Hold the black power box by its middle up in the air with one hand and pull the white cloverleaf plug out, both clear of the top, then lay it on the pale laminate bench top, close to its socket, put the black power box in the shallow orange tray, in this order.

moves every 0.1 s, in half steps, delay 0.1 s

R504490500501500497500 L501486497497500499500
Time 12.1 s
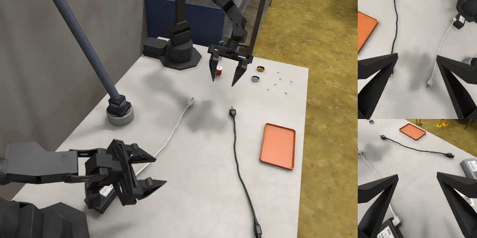C548 R489635324568567530545494411066 L537637411476576440403482515066

R499492503499498498500
R492496501498496501500
R477504502494492507500
R459512505489486511500
R438522511483480517500
R422532514479474523500
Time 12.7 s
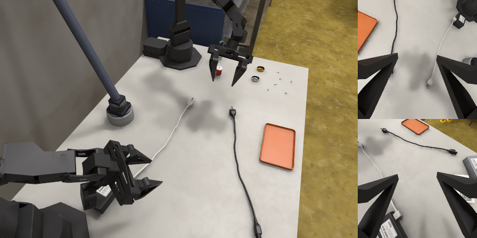C548 R484638324561573530551492414066 L536637411476577440403482515066

R413538513476472526500
R410540510475470529500
R409542509475470529500
R409544509475470529500
R410546510475470529500
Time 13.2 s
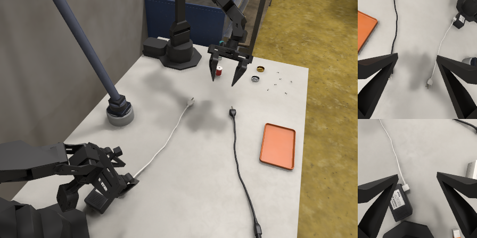C548 R466647327539589526569491428066 L536637411476577440403482515066

R414546511475470529500
R420550509475470529500
R427556506475472529500
R439560504476476526500
R454560502481480522500
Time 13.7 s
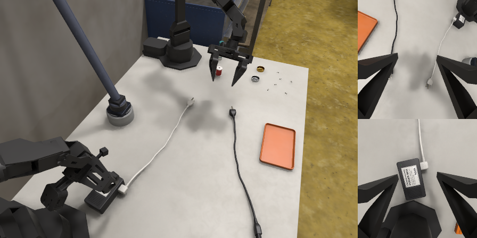C548 R451656329517597516582495444066 L536637411476577440403482515066

R470554501485484516500
R483540500492488512500
R490526502494492507500
hold
hold
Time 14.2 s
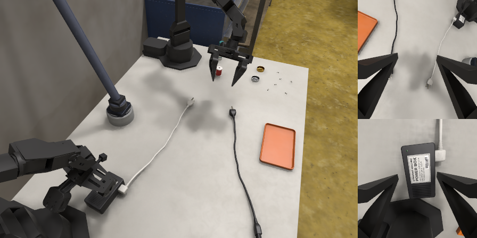C548 R446666329506600508588499452066 L536637411476577440403482515066

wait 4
R506498500
R510496498497498499500
R513496495496498500500
R512500491492496501500
R509508490492496501500
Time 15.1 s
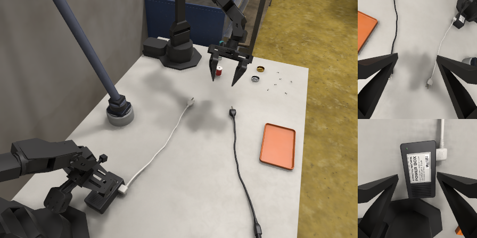C548 R446666328505600505588498453066 L536637411476577440403482515066

R507520491492496501500
R504534494
R503544497496498501500
R500544500
R499534503501500502500
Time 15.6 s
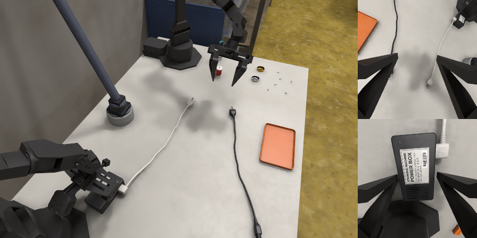C548 R447671326503600501589497455066 L536637411476577440403482515066

R499522503
hold
hold
R501502502502500499482
hold
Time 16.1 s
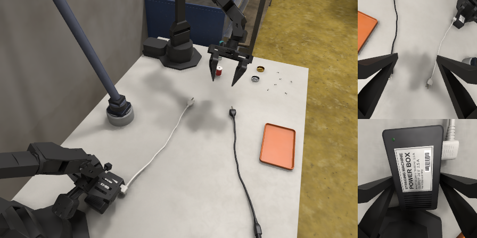C548 R446675326502600501589498455066 L536637411476577440403482515066

hold
hold
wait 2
R500492500 L495484487494498502475
R502482499 L488482473495498508500
R504462500501498497500 L473476450496496518500
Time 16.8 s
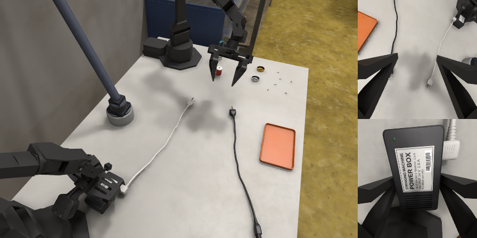C548 R446676326502600501589498455060 L536637411476576440403482515066

R515442505500496494500 L457470426495496527500
R536426516499490485500 L443464406494496536500
R557416526497484480500 L435462394495494543500
R577416535494476472500 L432460387494494547500
R597418541492470467500 L430458383493494550500
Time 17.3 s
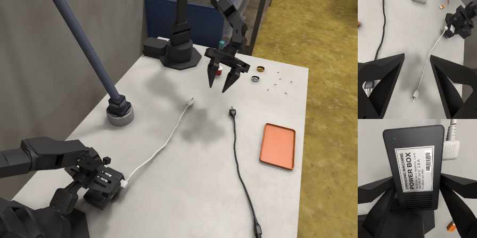C548 R449667326506600498591494459060 L528634398464570439408462511041

R605424541488466464500 L429458379493494550500
R609426540488464462500 L427458380493494550500
R609424540488464462500 L427462386494494547500
R612422541488464462500 L428466395494494547500
R611424544488464464500 L433472408493494543500
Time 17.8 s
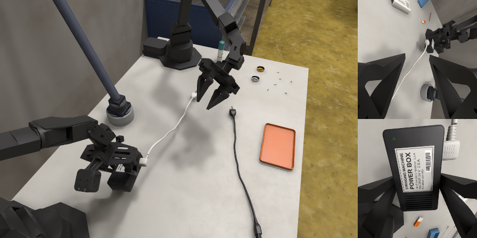C548 R468653333528596493594471482060 L514630375446554436426433506041

R605426541490468463500 L441480422493494537500
R593434536492472467500 L456484440493496528500
R579442528494478472500 L468484454494496519500
R555456520497486480500
R535468513 L492478484
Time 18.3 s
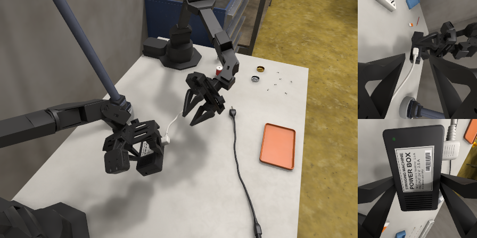C548 R486642339548587493587452507060 L503631361436540434444417504041

hold
L499476492494498502500
hold
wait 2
L493480494493502498500
L487484494490506495500
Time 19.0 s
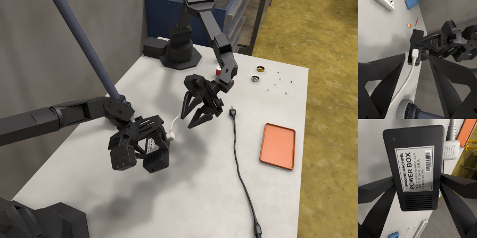C548 R489641340552585493586449509060 L502631360436538433446416504041

L478492491487512494500
L470498488486514492492
L465502481487512494500
L462502472490508495500
L459500464
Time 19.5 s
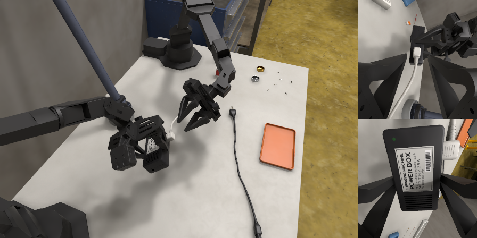C548 R489641340552585493586449509060 L498634359433538436443419511033

R511482507 L457496459
L465494464
L472490472496500500500
L487486482
L495482487
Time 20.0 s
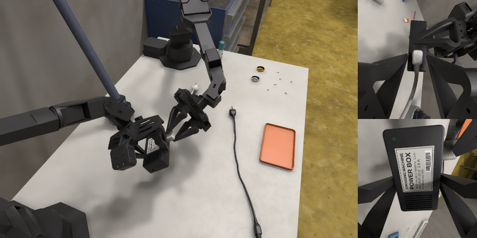C548 R489641340552585493586449509060 L491638353432538437442419514033

hold
L500478494496498500467
hold
hold
hold
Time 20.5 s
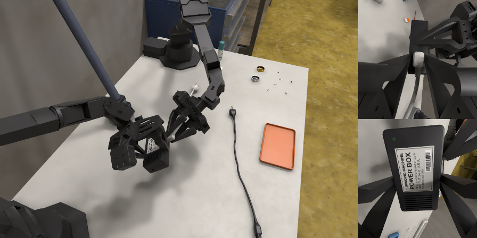C548 R489641340552585493586449509060 L490639352433538437442420513019

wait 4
R507484508503498497500 L511474496496498500500
R505486509503496497500 L524470495494496500500
R501492508502494499500 L544464492493492498500
R495496510498492501500 L567458492491488499500
R489502511497488503500 L588450490489484500500
R483506511495486504500 L610442491487480499500
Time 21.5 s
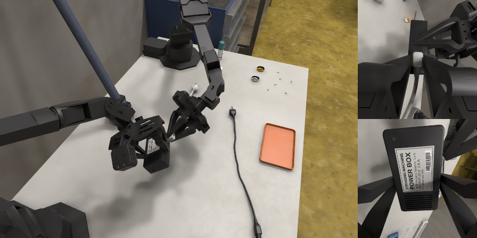C548 R489641340551586494586449510060 L490638352433539437442420513015

R476512511494484507500 L631436491485474499500
R472516511491482510500 L655430491485470499500
R466522513489478511500 L676422491483466500500
R462526512488476513500 L697416490483462500500
R460528513486474514500 L710414489481460501500
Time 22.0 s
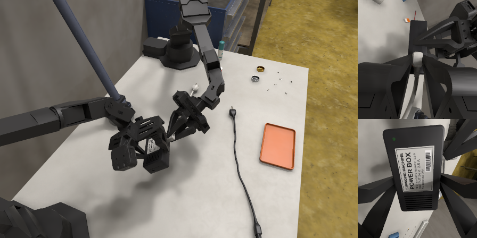C548 R489641339551586494586450509060 L490638352433539437442420514015

R461528515486474514500 L717410491481458501500
L666422497
L547432499
hold
hold
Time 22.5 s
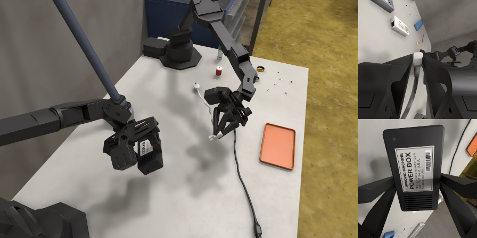C548 R483645341545589493587457522060 L522635351447536423440420504015

hold
R499496496501502502500 L493446498489500498500
R495498493502506506500 L485454499490502495500
R491500482507512512500 L465470498493506492500
R489502472509520518500 L441490497498512490500
